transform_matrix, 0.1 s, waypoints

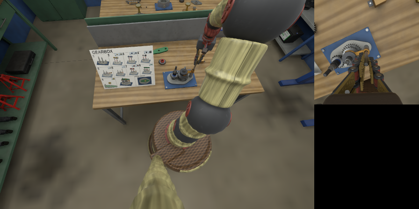R 389 -352 210, 0 -1 -100, -69 -72 0, 9. Camera 24 161 841, 32 -17 -93, -47 -88 0
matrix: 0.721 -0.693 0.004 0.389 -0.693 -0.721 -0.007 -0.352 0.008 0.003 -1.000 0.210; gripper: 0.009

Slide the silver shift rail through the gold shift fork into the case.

matrix: 0.716 -0.698 0.001 0.389 -0.698 -0.716 -0.007 -0.352 0.005 0.004 -1.000 0.189; gripper: 0.000
